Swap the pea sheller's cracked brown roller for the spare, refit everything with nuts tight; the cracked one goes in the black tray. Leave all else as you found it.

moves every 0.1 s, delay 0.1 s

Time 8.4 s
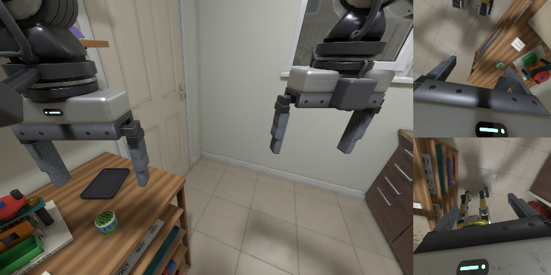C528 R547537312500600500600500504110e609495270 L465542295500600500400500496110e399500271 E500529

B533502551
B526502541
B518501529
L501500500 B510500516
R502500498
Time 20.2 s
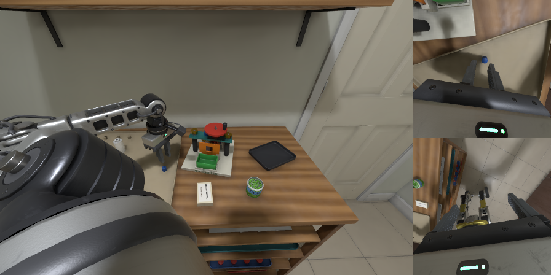C537 R591537239500600500560500420110e595494169 L460606358500600500452500412026e405552309 E553537

L530463513500500501540
L534466515500500500540
L536469516500500500540
L538471516500500500537
L539474517
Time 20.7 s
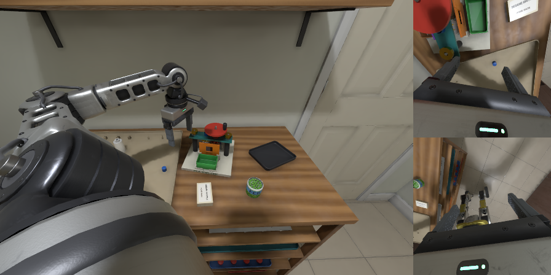C537 R591537240500600500560500420110e595494169 L476589364499600500452500413095e416543326 E553537

L540477518
L541479518
L540482517
L537486516
L530492513e530483511
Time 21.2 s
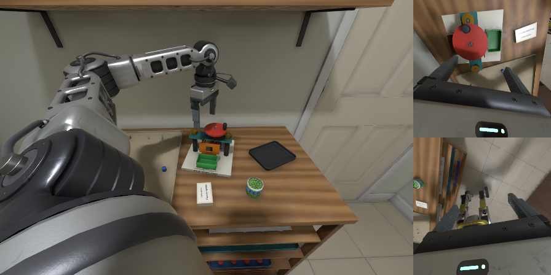C537 R591537239500600500560500420110e595494169 L497576374499600500452500412103e435530340 E553537

L522497510e521487506
L513504506
L505512502
L500514501
L499510501
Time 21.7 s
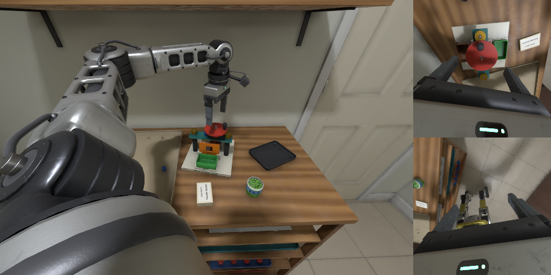C537 R591537240500600500560500420110e595494169 L508577378499600500452500412103e445524343 E553537

L500505500
hold
hold
hold
L500508500
L500516499
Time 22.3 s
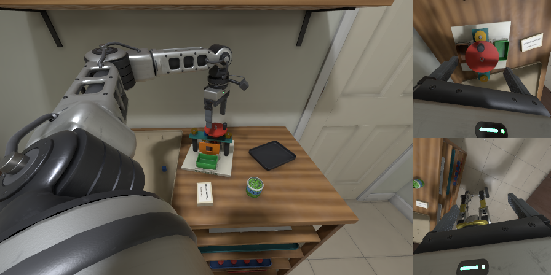C537 R591537240500600500560500420110e595494169 L508579379500600500452500412103e445525343 E553537

L500523499
L500524500
L500520500
L500513500500500499500
L500507500
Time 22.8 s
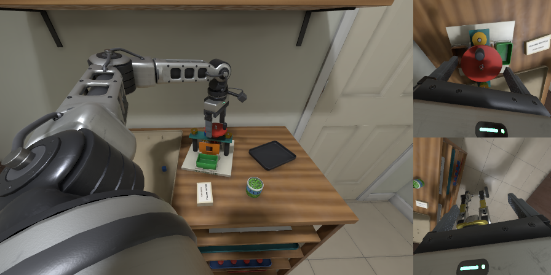C537 R591537240500600500560500420110e595494169 L508590378499600500452500412103e445528344 E553537

hold
L500501500
L500500500500500500460
L500500500500500500460
L500500500500500500460
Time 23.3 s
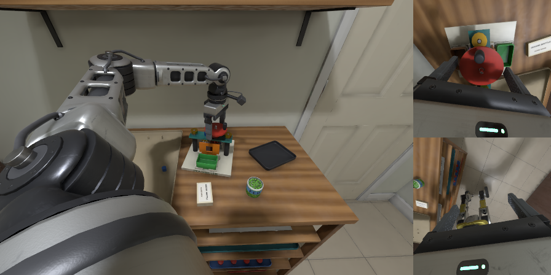C537 R591537239500600500560500420110e595494169 L508592378500600500452500412092e445528344 E553537

L500500500500500500490
L500500500500500500490
L500500500500500500490
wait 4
L500497500
L500494500
L500488500
L500483500
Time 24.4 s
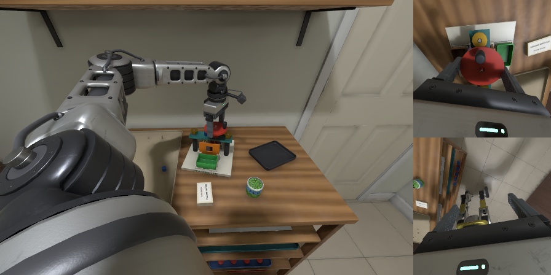C537 R591537239500600500560500420110e595494169 L508590378500600500452500412087e445528344 E553537

L500479500
L500477500
L500477500
L499478499
L493481494
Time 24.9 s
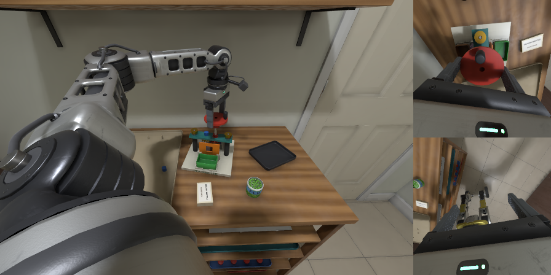C537 R591537239500600500560500420110e595494169 L508580378500600500452500412087e445526343 E553537

L484486487
L474496479
L466506472
L463513469
L464516469
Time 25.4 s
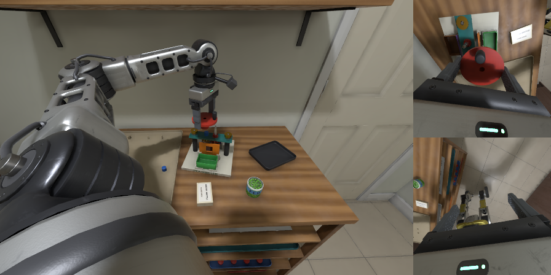C537 R591537240500600500560500420110e595494169 L495576368501600501452501412087e433531339 E553537

L465519470e467527474
L465520471e470528472
L466522471e470528467
L467525472e471522464
L468526473e474515462
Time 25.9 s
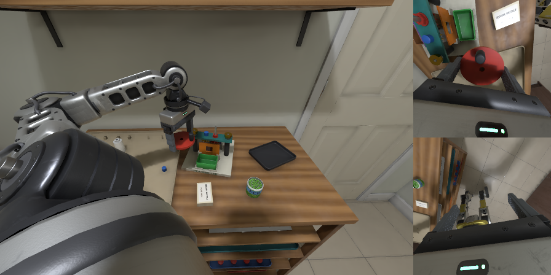C538 R591537239500600500560500420110e595494169 L478586353501600500452501412087e414546323 E553537

L468527474e476512459
L470530475e479512457
L473533477e482511457
L479534482e488506466
L486534488e493503477
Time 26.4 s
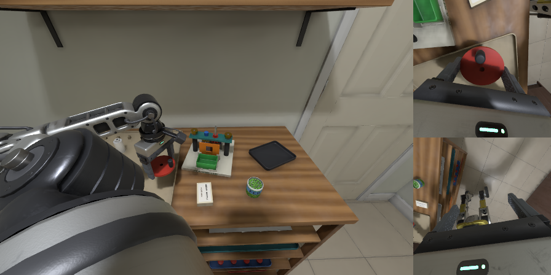C537 R591537239500600500560500420110e595494169 L460604338500600500452500412087e401553300 E553537

L493531494e498502490
L498526498e500501498
L500518500e501501501
L500511501e501500502
L500505500500500500500e500500501
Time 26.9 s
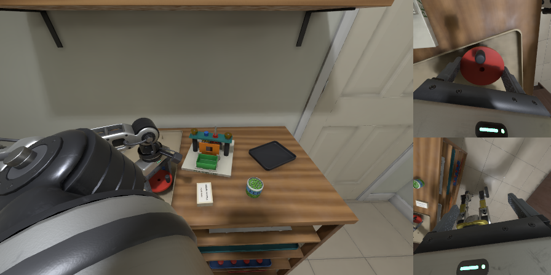C537 R591537240500600500560500420110e595494169 L458618336500600500452500412087e399555294 E553537

Le500501500
hold
hold
L500500500500500500517
hold
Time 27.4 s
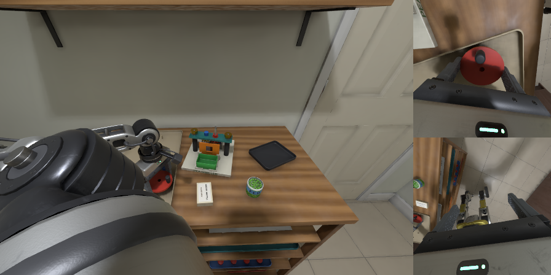C537 R591537239500600500560500420110e595494169 L458618336500600500452500412087e399554294 E553537

hold
L500500500
hold
L500496500
L500491500
L500485500
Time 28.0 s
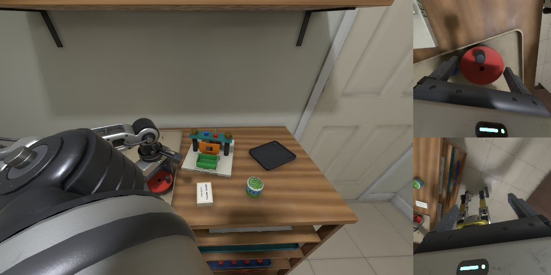C537 R591537240500600500560500420110e595494169 L458617336500600500452500412104e399554294 E553537

L500480500e500499499
L500478500e500500499
L501477501e501500502
L508473508e504498515
L515471516e510496529
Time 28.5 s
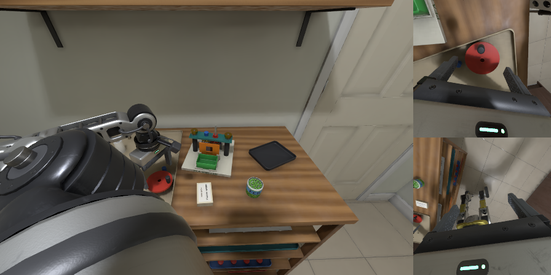C537 R591537240500600500560500420110e595494169 L458607336500600500452500412104e399554294 E553537

L523473525e516492541
L529477531500500500460e521487547
L532481534500500500460e525484547
L532483535500500500460e527482543
L532486535500500500462
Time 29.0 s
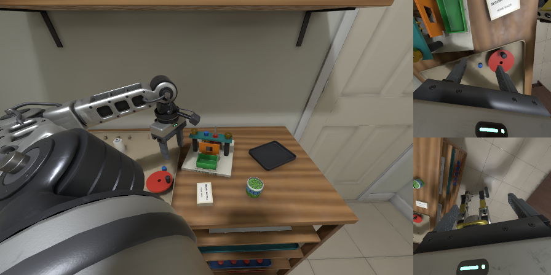C537 R591537240500600500560500420110e595494169 L472592352500600500452500412056e408548315 E553537

L533488536
L534489536
L533491536
L530494533
L527496529
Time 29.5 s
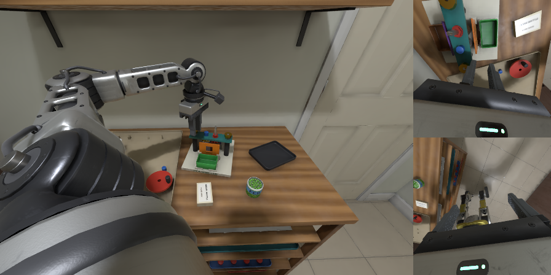C537 R591537239500600500560500420110e595494169 L490586372500600499452499412027e426536335 E553537

L521500522
L514504515
L506510508
L502514502
L499513500
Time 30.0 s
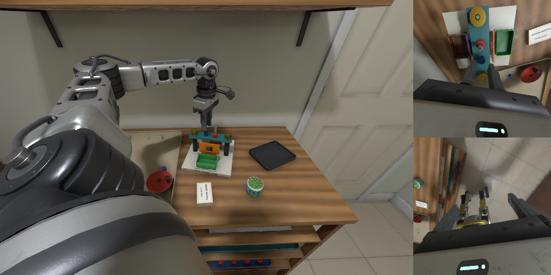C537 R591537239500600500560500420110e595494169 L499589380500600500452500412027e438530341 E553537

L500508500
hold
L500501500
hold
hold
L500506500
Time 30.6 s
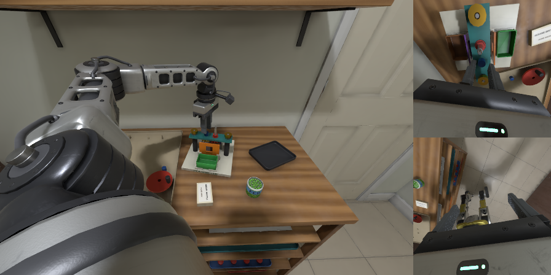C537 R591537239500600500560500420110e595494169 L499592380500600500452500412027e438531341 E553537

L500511500
L500512500
L500509500
L500505500
L500502500
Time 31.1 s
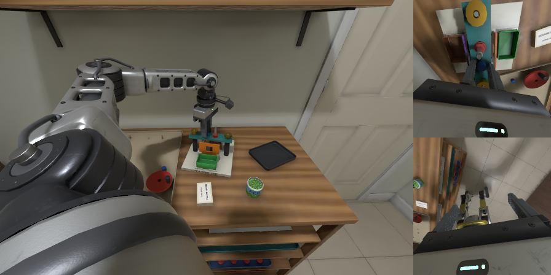C537 R591537239500600500560500420110e595494169 L499597380500600500452500412027e438532342 E553537

hold
L500500500500500500473
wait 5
L500498500
L500496500
L500493500
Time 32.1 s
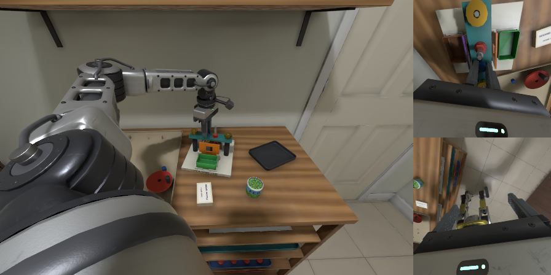C537 R591537240500600500560500420110e595494169 L499597380500600500452500412016e439532342 E553537

L500490500e500495499
L500488500
L500488500
hold
hold
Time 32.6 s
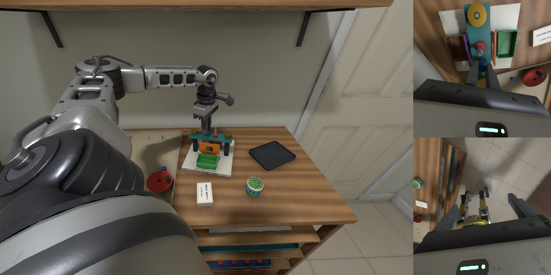C537 R591537240500600500560500420110e595494169 L499593381500600500452500412016e438531342 E553537

L500500500
hold
L500499500
L500496500
L500489499
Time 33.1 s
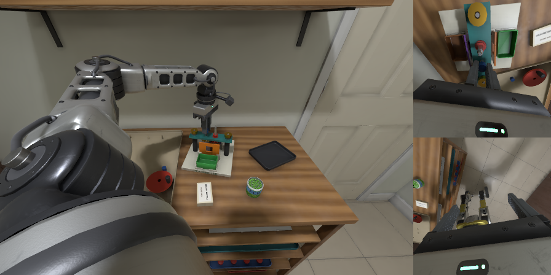C537 R591537240500600500560500420110e595494169 L499593381500600500452500412016e438530342 E553537

L503476498
L508464495
L518464487
L529471480
L538486475
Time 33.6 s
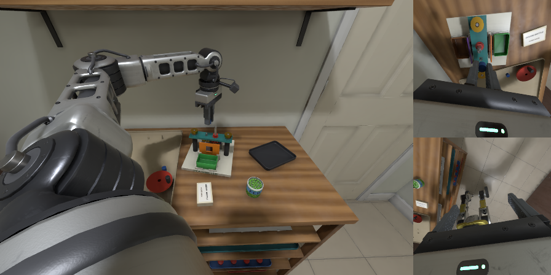C537 R591537239500600500560500420110e595494169 L503580378500600500452500412016e440528342 E553537

L542501472e527488507
L542512472e528489506
L541517473
L539523473
L538526474
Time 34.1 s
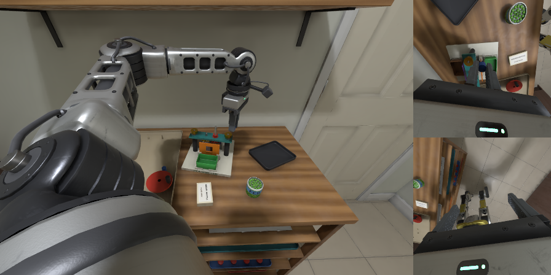C537 R591537240500600500560500420110e595494169 L522579365500600500452500412016e455522346 E553537

L537527475
L537528476
L535531477
L534533477
L532535478e538509495
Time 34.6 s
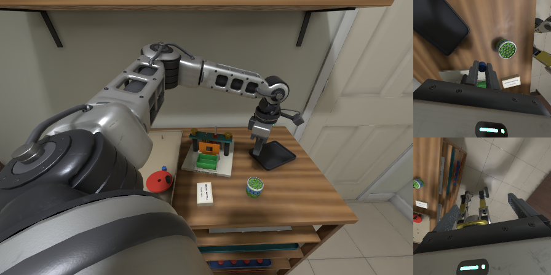C537 R591537239500600500560500420110e595494169 L545596350500600500452500412016e475525347 E553537

L530536480
L524536484
L518535488
L510531494
L503525498
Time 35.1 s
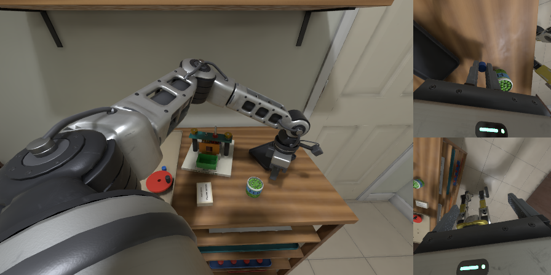C537 R591537240500600500560500420110e595494169 L559615340500600500452500412016e493533344 E553537

L500518500
L499511500
L499505501
hold
hold
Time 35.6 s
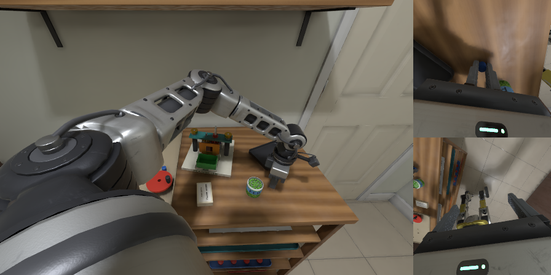C537 R591537239500600500560500420110e595494169 L560624339500600500452500413016e495537343 E553537

hold
L500500500500500500510
hold
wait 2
L500499500
L500497500
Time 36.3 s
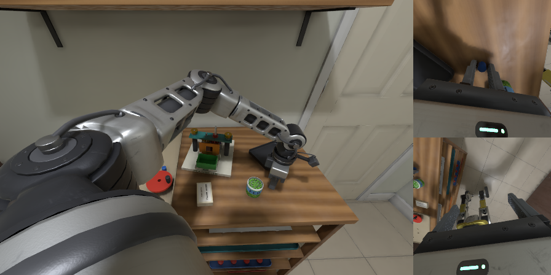C537 R591537239500600500560500420110e595494169 L560624339500600500452500412026e495537343 E553537

L500492500
L500488500
L497479503500504500500
L492468508500511500500
L485463514500520500500
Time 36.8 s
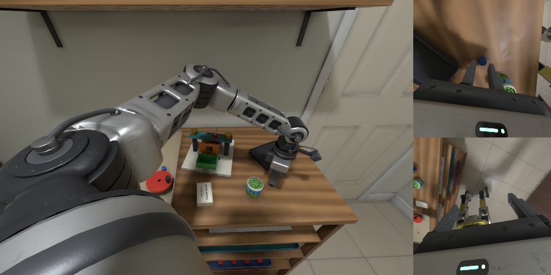C537 R591537239500600500560500420110e595494169 L559616340500600500448500415026e493534343 E553537

L478464521500530500500
L473467526500536500511
L470471528500537501500e467489505
L468474529500537501500e468491503
L468476530500537500500e467492501
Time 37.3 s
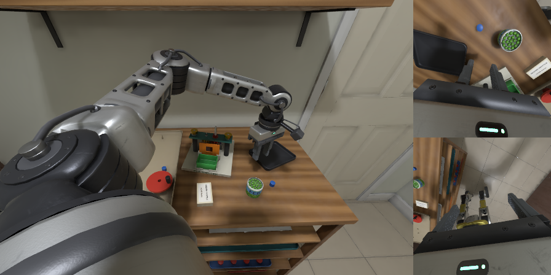C537 R591536240500600500560500420110e595493169 L545597354500600500409500459037e477526348 E553537

L467478531500538500500
L466479532500538501500
L467483531500538501500
L470487528500538500500
L476492523500533500500
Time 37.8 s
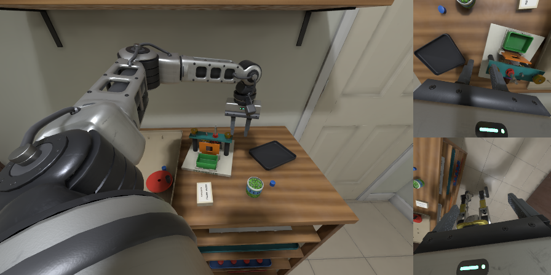C537 R591536240500600500560500420110e595494169 L527587370500600500404500528037e460525347 E553537

L482498517500525501500
L489505511501516501500
L496512505
L499514501500501500500
L500510499
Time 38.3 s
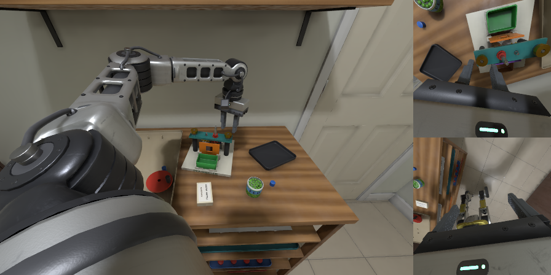C537 R591536240500600500560500420110e595494169 L520588376500600500418500557037e455527346 E553537

L501505499
hold
hold
hold
L500506500
L500511500
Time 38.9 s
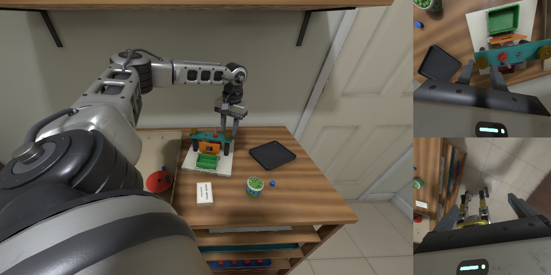C537 R591536240500600500560500420110e595494169 L520591376500600500418500557037e455528346 E553537

L500511500
L500508500
hold
L500502500
L500501500500500500462
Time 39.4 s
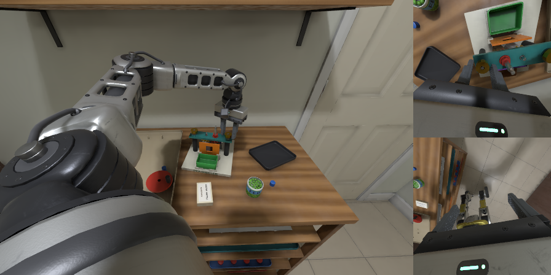C537 R591536239500600500560500420110e595494169 L520595376500600500418500557037e456529347 E553537

hold
L500500500
hold
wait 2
L500500500500487500500e501496500
L500500500500472500500
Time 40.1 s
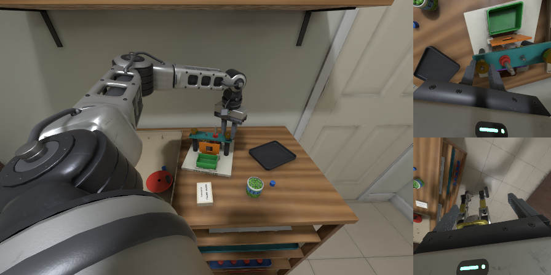C537 R591536239500600500560500420110e595494169 L520596376500600500418500557029e456529347 E553537

L500500500500458500500
L500500500500450500500
L500500500500447500500
L500500500500446500500
L500500500500446500500e499496499
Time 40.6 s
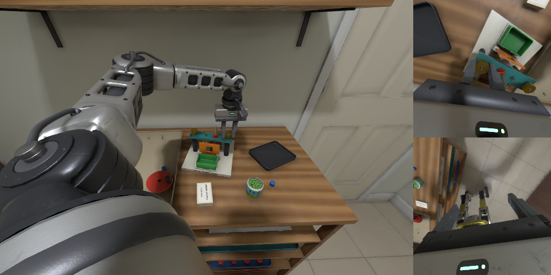C537 R591537239500600500560500420110e595494169 L520596376500600500401500484029e456529347 E553537

L500500500500446500500
L500500500500446500500
L500500500500446500500
L500500500500446500500
L500500500500446500500e501497500
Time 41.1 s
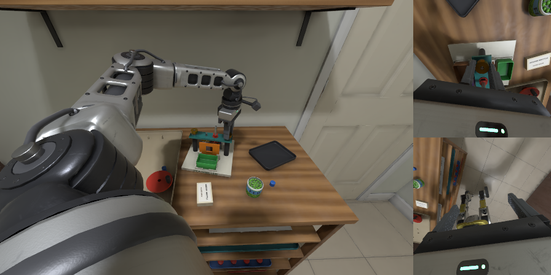C537 R591537239500600500560500420110e595494169 L520596376500600500462500408029e456528346 E553537

L500500500500445500500
L500500500500445500500
L500500500500446500500
L500500500500446500500
L500500500500446500500e502495500
